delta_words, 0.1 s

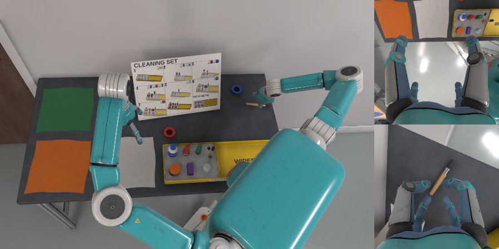R 475 1285 875, 4 94 34, -31 34 -89, 36, tips 0 -24 123, 25 0 123, 0 25 123, -25 0 123. L -131 865 463, 0 100 0, 66 0 75, 126, tips 0 73 123, 73 0 123, 0 -73 123, -73 0 123. Base. Camera 2167, 7 87 48, 100 -8 0

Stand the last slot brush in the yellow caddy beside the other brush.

R right 7 away 3 tipnear 5 cw 7 tipleft 1i500500500m500500500r500500500 L right 0
